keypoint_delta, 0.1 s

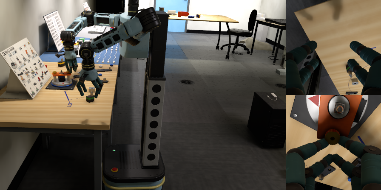R -425 578 1812, 8 100 5, -56 0 83, 13, tips 15 -15 130, 19 15 130, -19 3 130, -19 -6 130. L -227 536 1336, 3 98 17, -97 -1 23, 54, tips 19 35 131, 19 -35 131, -19 -35 131, -19 35 131. Base. Camera 674, 2 37 93, 100 -6 0

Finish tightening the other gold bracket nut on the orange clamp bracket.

R494498495488501508503501486t503525487i500463475m500465471r500535472 L498502498495499502504499500t500499500i500500500m500500500r500500500 B500500500
